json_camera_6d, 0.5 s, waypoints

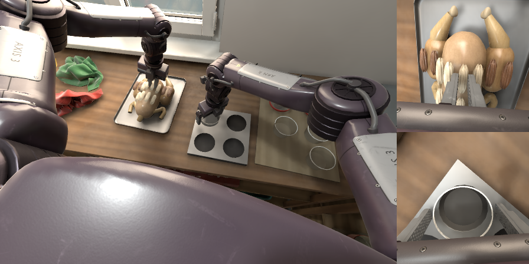R 50 -71 736, -7 36 93, 85 -47 25, 106. L -200 -212 751, -25 39 88, 94 32 13, 15. Base. Camera 662, 0 -47 -88
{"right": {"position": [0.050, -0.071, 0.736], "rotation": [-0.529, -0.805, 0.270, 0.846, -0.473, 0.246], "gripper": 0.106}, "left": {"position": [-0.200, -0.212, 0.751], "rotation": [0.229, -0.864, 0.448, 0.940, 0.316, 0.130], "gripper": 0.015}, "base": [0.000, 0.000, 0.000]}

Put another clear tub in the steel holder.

{"right": {"position": [0.050, -0.079, 0.722], "rotation": [-0.529, -0.805, 0.270, 0.846, -0.473, 0.246], "gripper": 0.106}, "left": {"position": [-0.198, -0.221, 0.732], "rotation": [0.246, -0.859, 0.449, 0.936, 0.331, 0.120], "gripper": 0.009}, "base": [0.000, 0.000, 0.000]}
